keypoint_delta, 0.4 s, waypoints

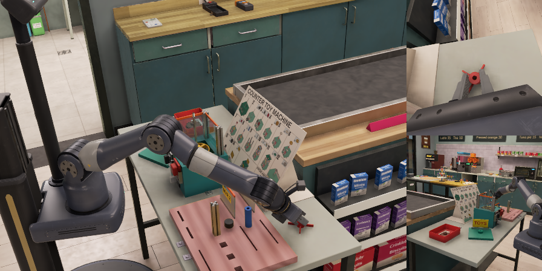R 239 996 1173, 55 77 33, 51 0 -86, 25. Base. Camera 1805, -4 50 87, 100 7 0

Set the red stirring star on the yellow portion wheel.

R499444501512499481488499520 B500500500
